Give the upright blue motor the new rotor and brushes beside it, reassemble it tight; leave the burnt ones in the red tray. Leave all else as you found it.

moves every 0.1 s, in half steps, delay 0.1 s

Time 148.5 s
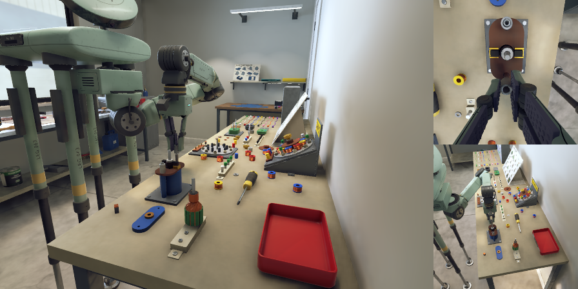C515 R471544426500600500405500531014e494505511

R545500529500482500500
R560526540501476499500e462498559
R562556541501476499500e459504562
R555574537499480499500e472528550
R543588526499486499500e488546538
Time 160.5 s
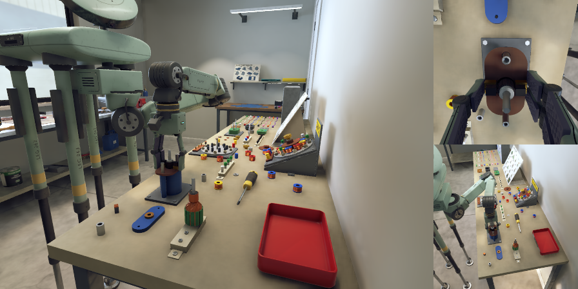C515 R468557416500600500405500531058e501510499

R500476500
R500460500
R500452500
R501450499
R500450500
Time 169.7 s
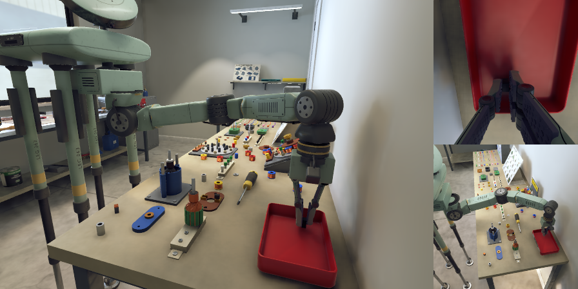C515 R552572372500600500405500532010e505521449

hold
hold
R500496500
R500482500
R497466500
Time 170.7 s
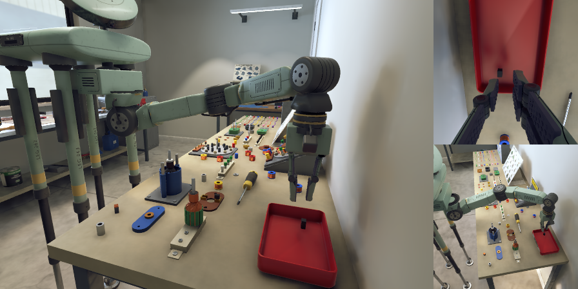C515 R547554373500600500404500529021e504512451

R394442514501480501500
R385460515501478501500e499480544
R377472516500476503500e498482542
R376486518500476503500e497482538
R376496518500478503500
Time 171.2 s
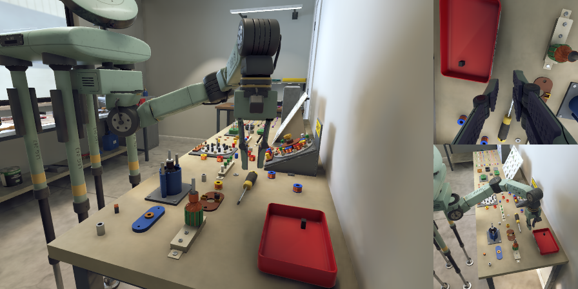C515 R518539377501600499401501510021e503503463

R375504516501476504500
R373510518501476504500
R377518516501476501500
R377524516500476503500
R376530515500478503500e502506485
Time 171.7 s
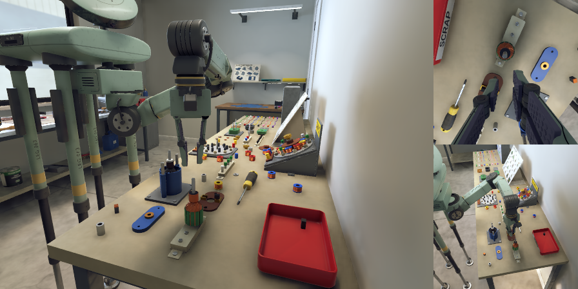C515 R484541382501600500401501488021e501498469

R379536515500478503500e507518472
R382544515500478503500e505518463
R386550514500478503500e507524454
R393562513500480503500e503520449
R409570512500482503500e503526446
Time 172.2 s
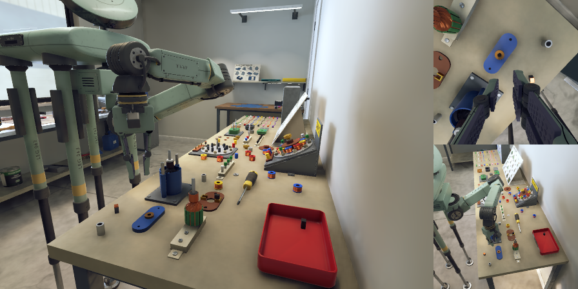C515 R452551387501600500405501468021e502500461

R440564508500488503500e508542455
R469552504500494503500e509542471
R489530502
hold
hold
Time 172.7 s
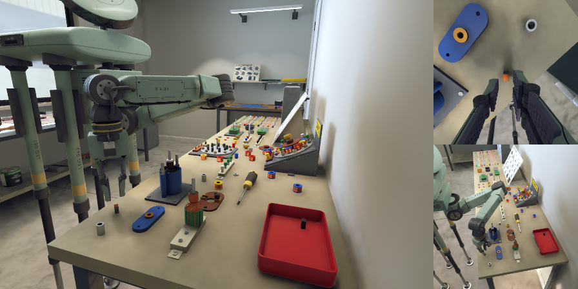C515 R438566389500600500409500458021e503507451

hold
R501514499500498500500
R501526499500494500500
R501534499
R500534500
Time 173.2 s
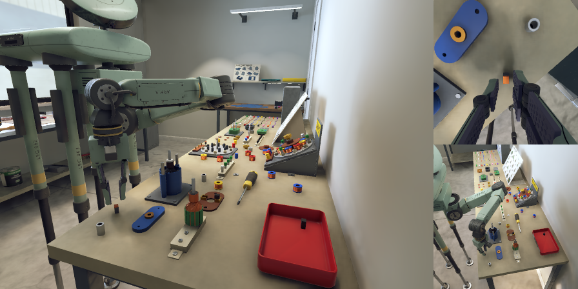C515 R438569389500600500410500457021e503508451

R500522500
R500510500500500500487
hold
hold
hold
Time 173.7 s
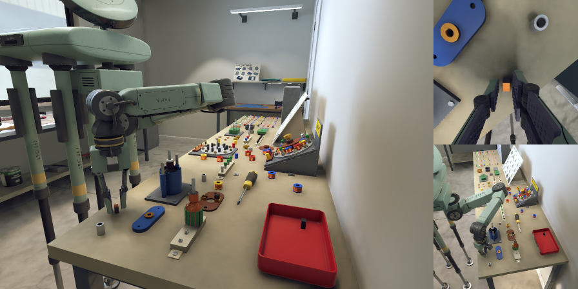C515 R438574389500600500410500456017e503510451

hold
hold
R500498500
R500486500
R501470499
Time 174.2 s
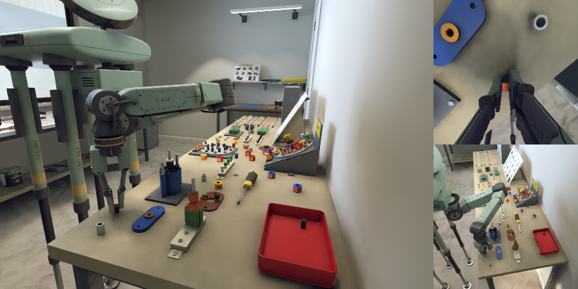C515 R438573389500600500410500456010e503510451

R513450502501496499500
R529434509503488497500
R559430517505474493500e498468548
R591438526506462489500
R610458530509456489500
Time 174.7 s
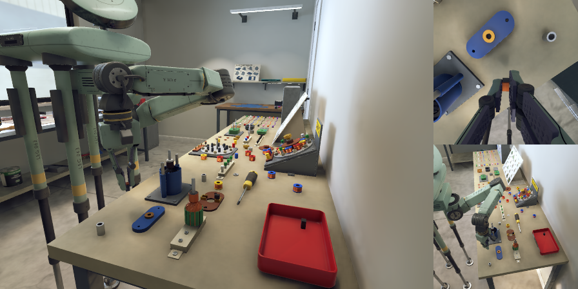C515 R447558391504600502417504444010e502504458

R619476533512452489500
R623494535513450488500
R624508536515450487500
R619526533515450489500e500502533
R605540529515456492500
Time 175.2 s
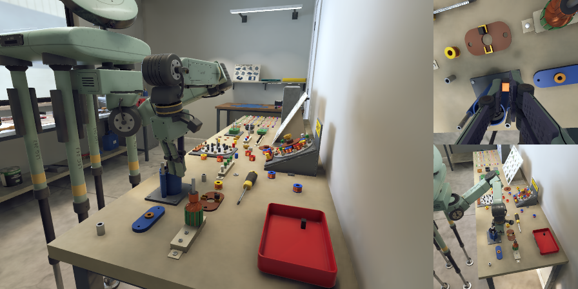C515 R480554400509598517451519415010e501498475

R574548522510470493500
R538544512504484496500
R515528505
hold
hold
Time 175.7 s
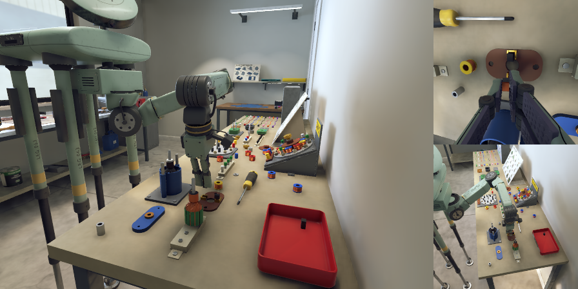C515 R494564404508597524469526408010e503502478

hold
R500512500
R499524499
R499526499
R500522500
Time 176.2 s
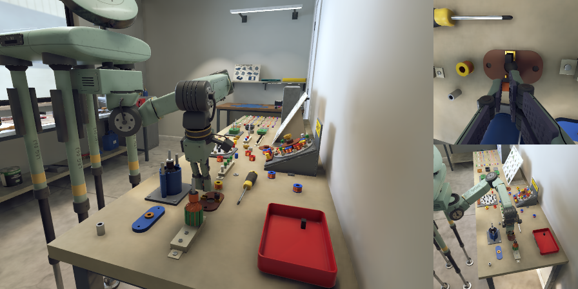C515 R493567404508597524469526408010e503503478

R500516500
R500514500
R500508500494500503500
R500502500487500504500
R501498501483500505500
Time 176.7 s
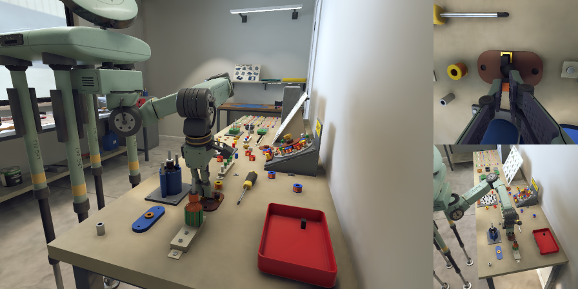C515 R493571404507597521469523408010e504505479

R500500500481500506500
R500502503477500507500
R503502506473500509500
R503504506481500506500
R500508503
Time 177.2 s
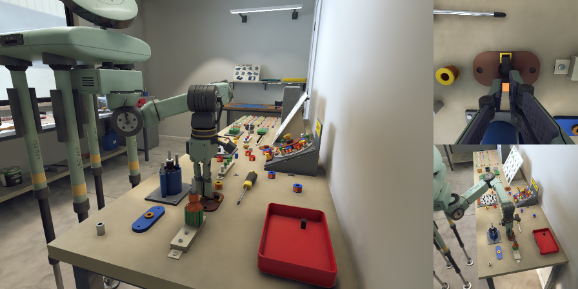C515 R494571405501600501468501405010e503511493

R497510500
R496506501
hold
R499500501
hold
hold
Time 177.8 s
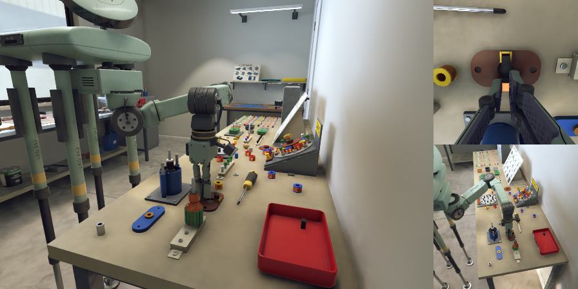C515 R493573405500600500468500405010e503513495

R500500500500500500511
hold
hold
hold
hold
hold
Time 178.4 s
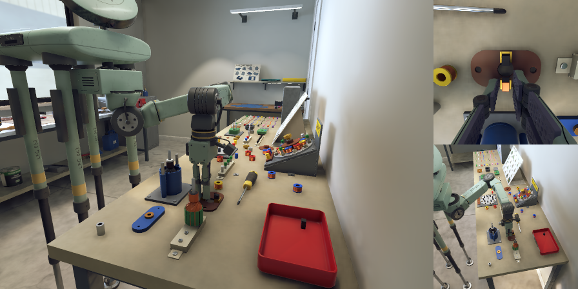C515 R493573405500600500468500405021e503513495

R500494500
R499480501
R507468499
R526464493
R539472486
R542486487e505506488
